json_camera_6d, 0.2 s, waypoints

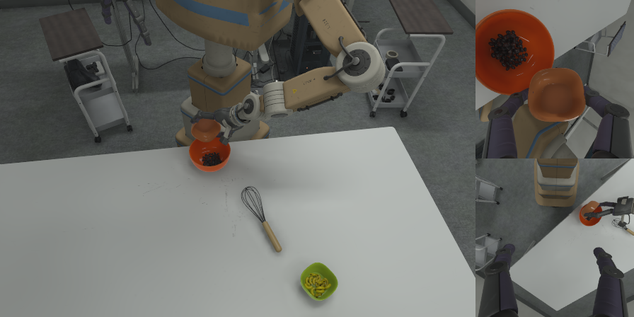R -277 -324 844, 0 59 80, 79 49 -36, 126, tips 0 -74 146, 0 74 147. L -96 -95 1058, -63 16 76, -74 -42 -53, 76, tips 0 49 146, 0 -43 147. Camera 914, 0 -60 -80
{"right": {"position": [-0.277, -0.324, 0.844], "rotation": [0.611, -0.636, 0.471, 0.791, 0.494, -0.360], "gripper": 0.126, "thumb": [0.000, -0.074, 0.146], "index": [0.000, 0.074, 0.147]}, "left": {"position": [-0.096, -0.095, 1.058], "rotation": [-0.236, 0.893, -0.384, -0.736, -0.423, -0.530], "gripper": 0.076, "thumb": [0.000, 0.049, 0.146], "index": [0.000, -0.043, 0.147]}}

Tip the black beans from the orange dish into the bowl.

{"right": {"position": [-0.278, -0.324, 0.844], "rotation": [0.611, -0.635, 0.472, 0.791, 0.493, -0.362], "gripper": 0.126, "thumb": [0.000, -0.074, 0.146], "index": [0.000, 0.074, 0.147]}, "left": {"position": [-0.093, -0.101, 1.060], "rotation": [-0.322, 0.824, -0.466, -0.743, -0.525, -0.414], "gripper": 0.062, "thumb": [0.000, 0.036, 0.146], "index": [0.000, -0.023, 0.145]}}
